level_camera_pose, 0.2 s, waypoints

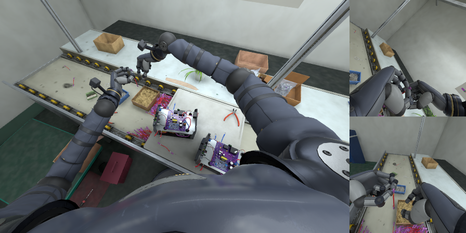R -173 417 488, -34 89 -30, -67 0 74, 8, tips 15 31 125, 15 64 125, 7 44 75, -10 40 66, -21 39 59. L -197 363 463, 74 3 68, 68 0 -74, 0, tips 18 -36 106, 19 -54 107, 7 -45 66, -10 -42 58, -22 -41 53. Base. Head -13 60. Camera 731, 0 86 51, 100 0 0
R457604372466589470433500574008t500500500i500500500m500500500r500500500l500500500 L451591366574503568568500426000t500500500i500500500m500500500r500500500l500500500 B500500500 E500500

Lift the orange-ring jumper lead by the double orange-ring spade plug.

R457604372466589469433500574008i499500500r500499499l499500500 L451591367574498568568501426000t500497499i501502499m500501500
